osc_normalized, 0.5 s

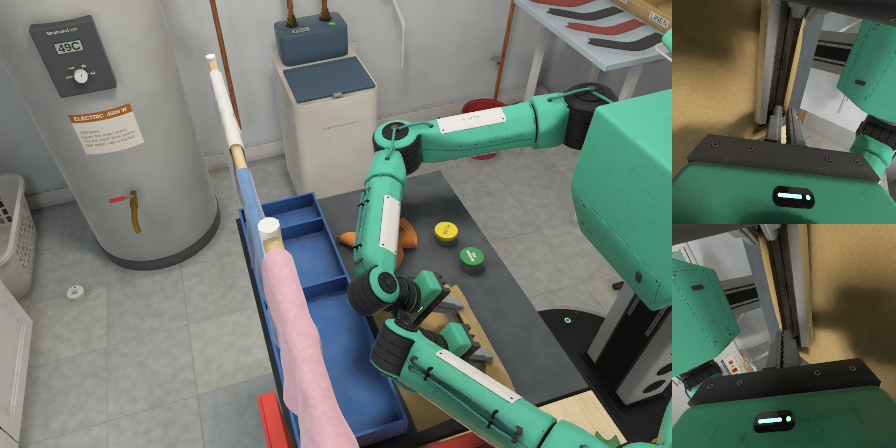R 464 -20 48, -82 0 -57, 57 -1 -82, 2. L 467 100 49, -82 1 -58, -58 1 82, 7. Base. Camera 831 517 923, -17 -68 -71, -95 29 -5

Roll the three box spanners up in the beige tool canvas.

[0.050, 0.000, 0.002, 0.000, 0.000, 0.000, 1.00, 0.052, 0.001, 0.001, 0.000, 0.000, 0.000, 0.87, 0.000, 0.000, 0.000]
